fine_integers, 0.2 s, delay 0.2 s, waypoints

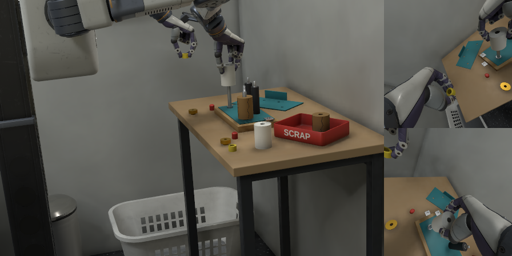R 545 104 154, 0 1 -100, 82 57 0, 36, tips 16 20 124, 24 70 126, 6 71 125, -10 43 56, -22 42 51. L 459 323 178, -1 0 -100, -100 -1 1, 14, tips 16 -32 124, 24 -62 126, 6 -60 125, -10 -43 56, -22 -41 51. Base. Camera -4 -1795 540, 21 94 -28, 97 -24 -8
54549,10409,15429,-14505,-27833,-74,3556,1567,1997,12422,2447,7032,12563,599,7075,12493,-1046,4300,5577,-2211,4203,5115,45877,32282,17840,22289,-22120,-102,1395,1552,-3199,12417,2401,-6165,12565,609,-6023,12500,-1007,-4312,5597,-2171,-4133,5108,0,0,0

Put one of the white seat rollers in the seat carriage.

54549,10409,8629,-14696,-27768,20,2069,1800,4995,11523,2210,5436,12102,619,5699,11992,-1020,4243,5580,-2171,4203,5127,45894,32220,17835,22288,-22120,-104,0,1692,-4152,12140,2288,-5529,12353,659,-5754,12336,-1020,-4340,5575,-2100,-4047,5176,3,8,8
